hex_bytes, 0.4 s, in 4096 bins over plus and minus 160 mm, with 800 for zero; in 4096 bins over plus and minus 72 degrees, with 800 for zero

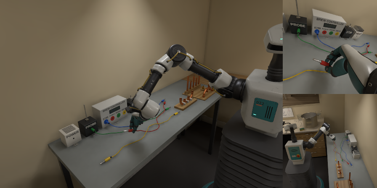R -69 571 813, -30 95 -3, -25 -5 97, 8, tips 14 32 124, 24 55 126, 6 54 125, -10 42 56, -22 41 51. Base. Camera 661, -2 40 92, 100 4 0

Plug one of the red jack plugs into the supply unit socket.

7929C47D77D785CB46FFF8008008008008008008008008007FC8107F27FB80D803800800800
